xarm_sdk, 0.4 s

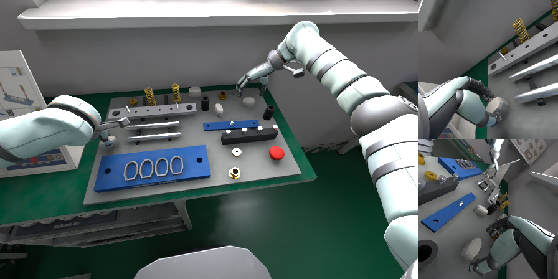R 650 -252 70, 0 0 -100, 15 99 0, 64, tips 13 1 104, 20 78 105, 5 78 105. L 521 227 46, 0 0 -100, -88 -47 0, 32, tips 13 -17 104, 20 -61 105, 5 -62 105. Base. Head -9 41. Camera 203 -14 454, 56 -12 -82, -16 -99 4
right.set_servo_cartesian([649.6, -252.0, 69.8, 179.8, 0.0, 171.4])
right.set_gripper_position(678)
right.move_thumb(12.7, 0.9, 104.4)
right.move_index(19.6, 77.7, 104.9)
right.move_middle(5.2, 77.8, 105.3)
left.set_servo_cartesian([521.3, 226.8, 46.4, 179.9, 0.1, -61.8])
left.set_gripper_position(334)
left.move_thumb(12.9, -17.0, 104.4)
left.move_index(19.6, -60.8, 105.4)
left.move_middle(5.2, -61.9, 104.8)
base.move(0.0, 0.0, 0.0)
head.move(-9.2, 41.0)

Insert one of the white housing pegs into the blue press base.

right.set_servo_cartesian([649.2, -251.7, 70.0, 179.8, 0.0, 171.4])
right.set_gripper_position(673)
right.move_thumb(13.0, 1.3, 104.3)
right.move_middle(5.2, 78.1, 105.3)
left.set_servo_cartesian([520.9, 226.2, 33.4, 179.9, 0.1, -61.8])
left.set_gripper_position(201)
left.move_thumb(13.0, -23.2, 104.4)
left.move_index(19.6, -52.8, 105.5)
left.move_middle(5.2, -55.3, 104.8)
base.move(0.1, 0.0, 0.0)
